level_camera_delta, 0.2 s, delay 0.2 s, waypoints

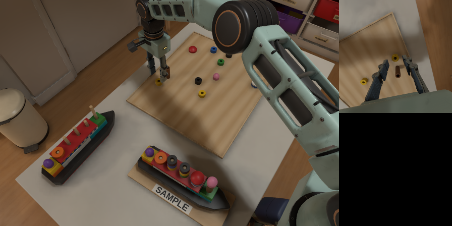R -62 699 648, 0 100 0, -71 1 70, 48. Base. Camera 767, -2 83 55, 100 2 0

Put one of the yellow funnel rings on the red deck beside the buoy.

R500502499
